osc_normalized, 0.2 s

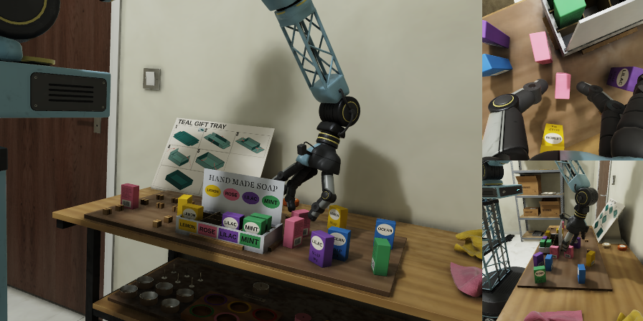R 675 -291 872, -31 14 -94, 32 95 4, 52, tips 0 -39 176, 30 125 157, 0 36 178, -30 125 157. Base. Camera -335 -731 1155, 83 53 -15, 55 -83 8

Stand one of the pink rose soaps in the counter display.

[0.000, -0.002, -0.047, 0.000, 0.001, -0.006, 0.42, 0.000, -0.002, -0.006, 0.000, -0.011, 0.011, 0.000, -0.015, -0.012, 0.000, -0.010, 0.015, 0.000, 0.000, 0.000]
